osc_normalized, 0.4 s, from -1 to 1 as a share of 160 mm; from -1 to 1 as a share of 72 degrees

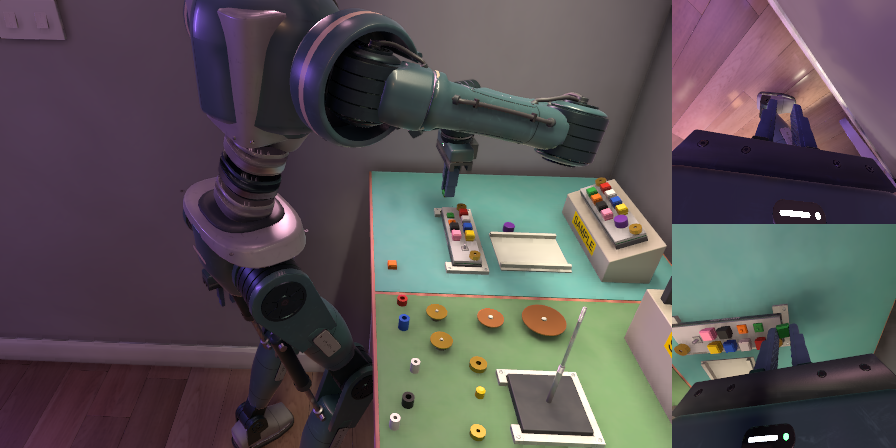R 385 -98 868, 0 0 -100, 47 88 0, 16. L -7 320 404, -3 -1 -100, 100 1 -3, 21. Base. Camera -357 -784 1454, 45 69 -57, 84 -54 1

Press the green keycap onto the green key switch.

[-0.103, -0.205, -0.042, -0.009, 0.001, -0.094, 0.79, 0.000, 0.000, 0.000, 0.000, 0.000, 0.000, 0.63, 0.000, 0.000, 0.000]
